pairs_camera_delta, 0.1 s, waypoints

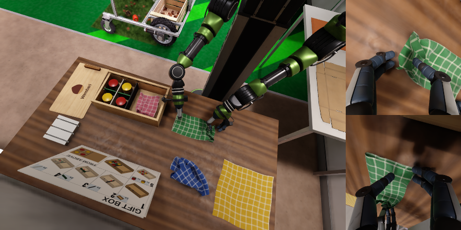R 36 -7 870, 7 62 78, -4 -78 62, 37, tips 0 -27 145, 12 26 146, -12 26 146. L 228 72 846, -14 72 68, -98 2 -21, 36, tips 0 27 146, 12 -26 147, -12 -26 147. Base. Camera 813, 7 -41 -91

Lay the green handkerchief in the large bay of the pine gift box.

R: position x=+2 y=-10 z=-24 rotation rx=+0.3 ry=+0.2 rz=-0.1 grip=+5 thumb thumb_x=+0 thumb_y=-4 thumb_z=+0 index index_x=+0 index_y=+4 index_z=+0 middle middle_x=+0 middle_y=+4 middle_z=+0 | L: position x=+1 y=-11 z=-23 rotation rx=+0.0 ry=-0.4 rz=-0.2 grip=+5 thumb thumb_x=+0 thumb_y=+4 thumb_z=+0 index index_x=+0 index_y=-4 index_z=+0 middle middle_x=+0 middle_y=-3 middle_z=+0 | base forward=+0 left=+0 turn_left=+0.0
